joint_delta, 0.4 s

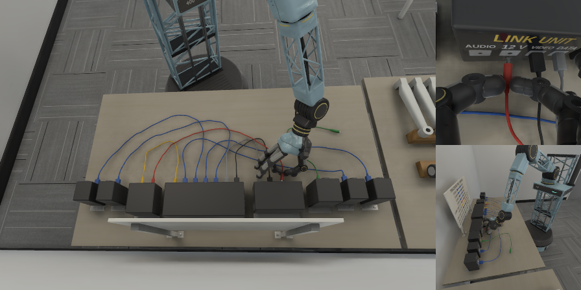R joints -1 64 6 91 88 -41 30, 869 -97 45, 38 -57 -73, -63 -74 24, 4, tips 0 -15 159, 30 92 178, 0 12 161, -30 92 177. Torso joints 569. Base. Camera 992 -383 976, -36 14 -92, 53 85 -7

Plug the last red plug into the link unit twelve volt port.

R502501500497504499498497t500508496i500502499m500486492r500502499 B500500500
